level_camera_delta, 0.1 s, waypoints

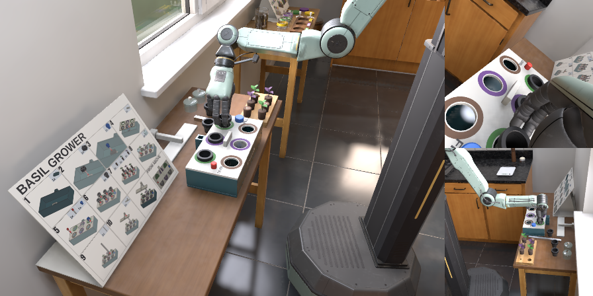R 3 620 1002, 0 100 0, -27 0 -96, 42, tips 19 24 149, 31 85 150, 8 85 150, -13 51 67. Base. Camera 730, 0 60 80, 100 1 0

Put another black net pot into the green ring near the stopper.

R500512500501500500486t501509498i499495499m500495498r500500500 B500500500
